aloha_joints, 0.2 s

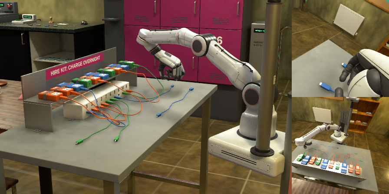R joints 2 55 41 -83 140 91, 710 -151 862, 9 -15 -98, -84 -55 0, 7, tips 25 46 155, 25 88 157, 9 62 105, -14 57 94, -30 55 84. Torso joints 360. Base. Camera -797 1453 1401, 70 -66 -28, -68 -73 0
[0.031, 0.957, 0.722, -1.453, 2.446, 1.588, 0.05, 0.025, 0.046, 0.155, 0.025, 0.088, 0.157, 0.009, 0.062, 0.105, -0.014, 0.057, 0.094, -0.030, 0.055, 0.084, 0.360, 0.000, 0.000, 0.000]

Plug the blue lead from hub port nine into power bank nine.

[0.030, 0.953, 0.736, -1.433, 2.421, 1.611, 0.05, 0.024, 0.046, 0.155, 0.025, 0.088, 0.156, 0.008, 0.062, 0.105, -0.014, 0.057, 0.093, -0.030, 0.055, 0.084, 0.360, 0.000, 0.000, 0.001]
